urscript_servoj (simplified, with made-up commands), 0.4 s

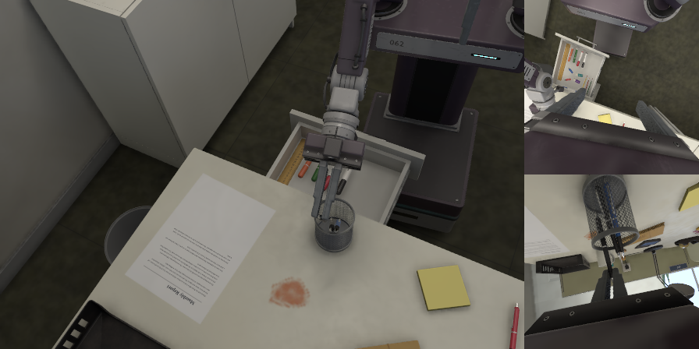R joints -3 41 106 0 -36 0, 680 -161 413, 93 4 -37, -4 100 0, 8. L joints -19 24 41 0 115 19, 401 71 634, 0 0 -100, 0 100 0, 110. Torso joints 533. Camera 1067 -46 1219, -46 -26 -85, -33 94 -11
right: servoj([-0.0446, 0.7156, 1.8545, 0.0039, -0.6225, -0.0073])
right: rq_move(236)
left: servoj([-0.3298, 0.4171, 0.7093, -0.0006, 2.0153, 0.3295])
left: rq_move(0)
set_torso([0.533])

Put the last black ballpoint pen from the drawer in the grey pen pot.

right: servoj([-0.0421, 0.8095, 1.8875, -0.0007, -0.7732, -0.0037])
right: rq_move(243)
left: servoj([-0.3300, 0.4153, 0.7119, -0.0007, 2.0145, 0.3297])
